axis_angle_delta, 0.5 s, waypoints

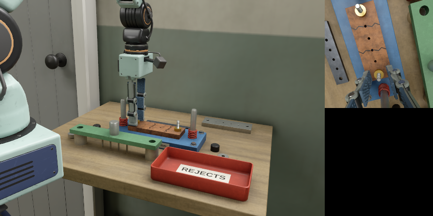R 443 60 63, 0 -1 -100, -95 -31 0, 34. Base. Camera -134 -499 355, 74 59 -31, 63 -77 3

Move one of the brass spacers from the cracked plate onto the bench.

rotation: 0.54 -0.76 0.35 0.1; gripper: 0.0
